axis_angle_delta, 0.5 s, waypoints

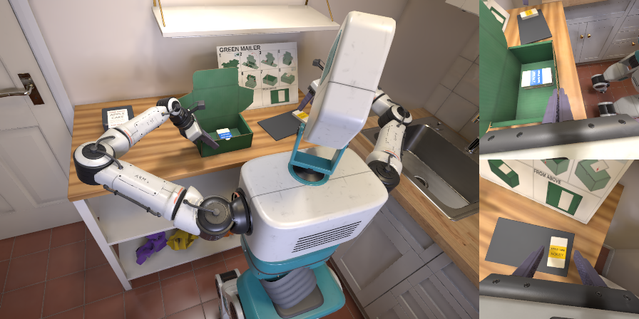R 618 -366 83, 32 11 -94, 32 -95 0, 76. L 470 124 58, 4 -62 -79, -100 -7 0, 3. Base. Camera -276 339 767, 65 -29 -71, -32 -94 9

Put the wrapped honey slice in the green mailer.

right position: 0.0 0.3 -5.7; rotation: -0.66 -0.01 -0.75 0.1
left gripper: 0.0
base: 0.0 0.0 0.0
